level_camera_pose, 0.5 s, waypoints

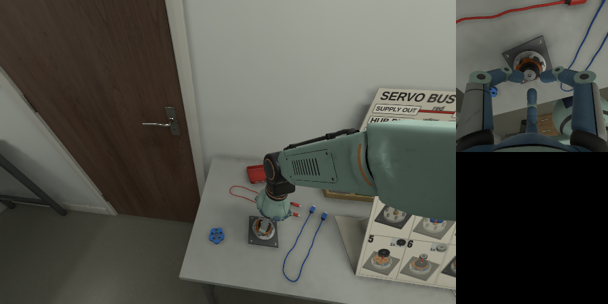R 130 548 286, 0 100 0, 51 0 -86, 29, tips 0 -22 133, 20 11 133, -20 11 132. Base. Camera 625, 0 66 75, 100 0 0
R532637321500600500551500414029t500500500i500500500m500500500 B500500500

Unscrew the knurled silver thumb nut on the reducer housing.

R532637322500600500551500414029m500500501
